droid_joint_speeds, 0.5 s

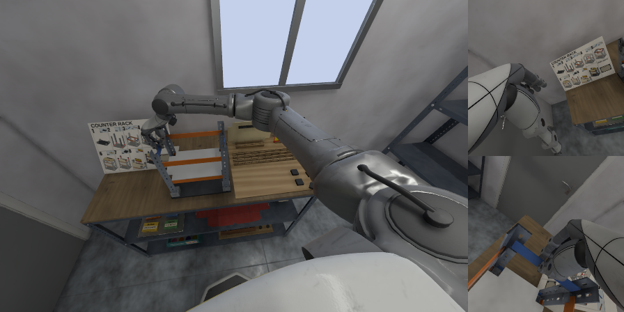R joints 78 27 -68 78 91 -54 -18, 710 78 1133, 1 1 -100, 19 98 1, 0, tips 17 44 134, 25 59 135, 7 58 135, -12 57 131. L joints 43 96 -8 121 90 -86 42, 537 443 1433, 0 0 -100, -100 0 0, 104, tips 9 10 133, 25 -112 135, 7 -113 135, -11 -113 131. Torso joints 902. Base. Head -23 47. Camera 130 -28 1600, 63 -27 -73, -39 -92 0

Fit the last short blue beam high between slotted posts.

[-0.03, -0.05, -0.01, -0.05, -0.02, 0.03, -0.03, 1.00, 0.000, 0.000, 0.000, 0.000, 0.000, 0.000, 0.000, 0.000, 0.000, 0.000, 0.000, 0.000, 0.00, 0.00, 0.00, 0.00, 0.00, 0.00, 0.00, 0.00, 0.000, 0.000, 0.000, 0.000, 0.000, 0.000, 0.000, 0.000, 0.000, 0.000, 0.000, 0.000, 0.000, 0.000, 0.000, 0.000, 0.00, 0.00]
